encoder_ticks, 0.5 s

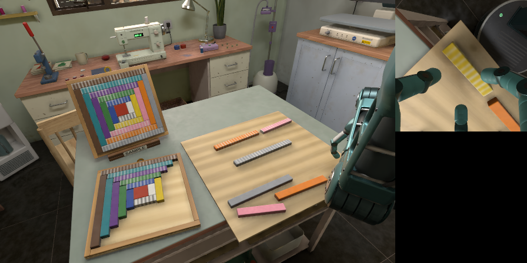R joints 74 -2 111 -10 -70 -166, 159 -344 73, 0 0 -100, -3 100 0, 58, tips 0 -38 153, 32 19 153, -32 19 153. Torso joints 760. Base. Camera 73 330 583, 64 -48 -60, -64 -76 -7
2894,2028,3307,1939,1251,163,58,0,-38,153,32,19,153,-32,19,153,760,0,0,2048

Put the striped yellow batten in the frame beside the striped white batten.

2882,2005,3221,1918,1356,203,58,0,-38,153,33,19,153,-33,19,153,760,0,0,2048
